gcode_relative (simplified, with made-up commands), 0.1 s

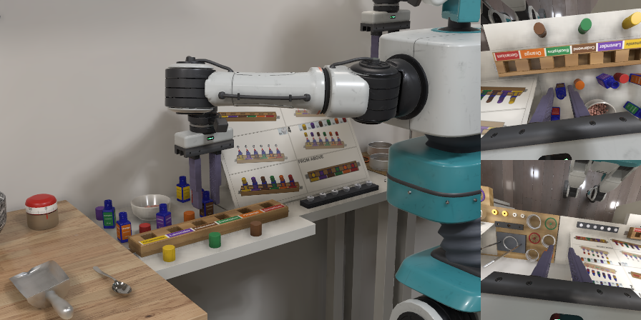R 450 -190 262, 0 0 -100, 0 100 0, 38. L 462 340 31, 0 0 -100, -7 100 0, 37. Base. Camera -768 1040 554, 80 -52 -29, -55 -84 -2

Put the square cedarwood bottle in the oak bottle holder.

T2 G91 G1 X0.0 Y0.0 Z0.0 A0.0 B0.0 C0.0 S0.4
